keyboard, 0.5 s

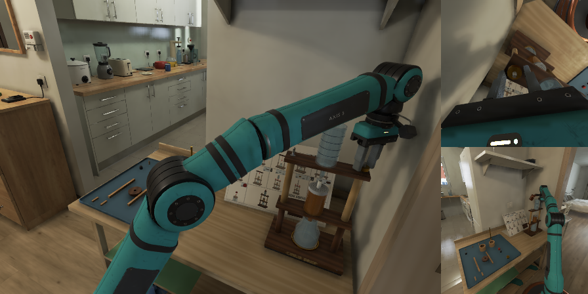R 410 315 562, 0 100 0, -94 0 -33, 38. Base. Camera 676, 2 44 90, 100 -4 0

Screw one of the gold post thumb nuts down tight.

> r1 e12 x19
